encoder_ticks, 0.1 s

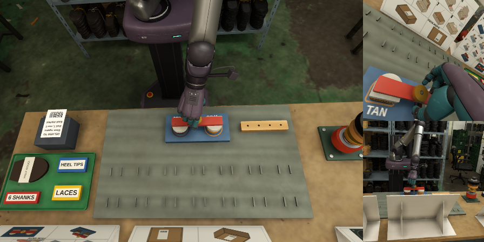R joints -69 42 -43 126 39 -3 15, 439 149 960, -2 0 -100, 97 -26 -2, 31, tips 15 15 124, 15 79 125, 6 44 74, -10 40 66, -21 39 60. Torso joints 788. Base. Camera 735 142 1634, -39 -6 -92, 0 100 -7
1267,2527,1564,3487,2493,2012,2220,31,15,15,124,15,79,125,6,44,74,-10,40,66,-21,39,60,788,0,0,2048

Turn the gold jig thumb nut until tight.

1528,2431,1793,3519,2209,1883,2196,31,15,15,124,15,79,125,6,44,73,-10,40,66,-21,39,59,787,0,0,2048
